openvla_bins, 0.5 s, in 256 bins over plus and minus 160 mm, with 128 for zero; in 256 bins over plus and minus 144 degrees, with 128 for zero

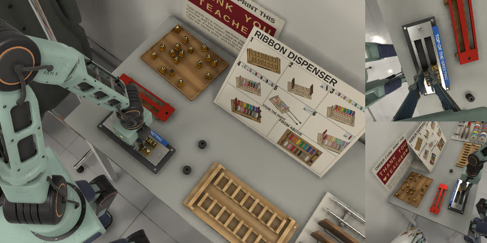R -137 63 1135, -2 38 92, 62 -72 32, 14. Camera 1129, 3 -39 -92

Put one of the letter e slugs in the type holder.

130 130 132 128 128 128 54
